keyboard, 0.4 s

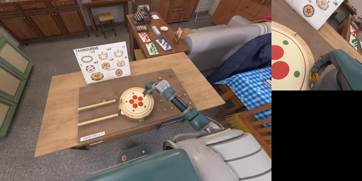R 100 684 420, 0 100 -1, -37 1 93, 17, tips 15 30 124, 24 63 126, 7 62 125, -10 42 56, -22 42 51. Base. Camera 763, 0 84 54, 100 0 0

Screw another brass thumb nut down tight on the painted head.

> a2 f1 e48 x15 thumb 0 -1 0 index 0 1 1 middle 0 2 1 ring 0 1 -1
